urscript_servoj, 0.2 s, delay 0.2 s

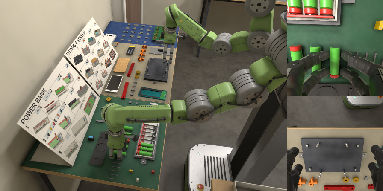R joints 21 -18 66 68 113 156 3, 446 -334 138, 0 0 -100, 0 100 0, 126, tips 18 -74 147, 18 74 147, -18 74 147, -18 -74 147. L joints 11 29 21 40 145 109 43, 612 297 19, 0 0 -100, 2 100 0, 19, tips 19 18 146, 18 -17 146, -18 -17 146, -18 18 147. Torso joints 752. Base. Camera 433 826 899, 10 -71 -69, -99 -15 1
servoj([0.3596, -0.3077, 1.1474, 1.1790, 1.9795, 2.7148, 0.0496]) # right
rq_move(0) # right
set_thumb([0.018, -0.074, 0.147]) # right
set_index([0.018, 0.074, 0.147]) # right
set_middle([-0.018, 0.074, 0.147]) # right
set_ring([-0.018, -0.074, 0.147]) # right
servoj([0.1853, 0.5121, 0.3591, 0.6947, 2.5323, 1.8994, 0.7524]) # left
rq_move(217) # left
set_thumb([0.019, 0.018, 0.146]) # left
set_index([0.018, -0.017, 0.146]) # left
set_middle([-0.018, -0.017, 0.146]) # left
set_ring([-0.018, 0.018, 0.147]) # left
set_torso([0.752])
set_base([0.000, 0.000, 0.0000])

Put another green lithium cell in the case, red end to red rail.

servoj([0.3592, -0.3060, 1.1469, 1.1776, 1.9793, 2.7148, 0.0499]) # right
servoj([0.1842, 0.5112, 0.3569, 0.6945, 2.5317, 1.8960, 0.7547]) # left
rq_move(234) # left
set_thumb([0.018, 0.014, 0.146]) # left
set_index([0.018, -0.014, 0.147]) # left
set_middle([-0.018, -0.013, 0.146]) # left
set_ring([-0.018, 0.013, 0.146]) # left
set_base([0.000, 0.000, -0.0002])
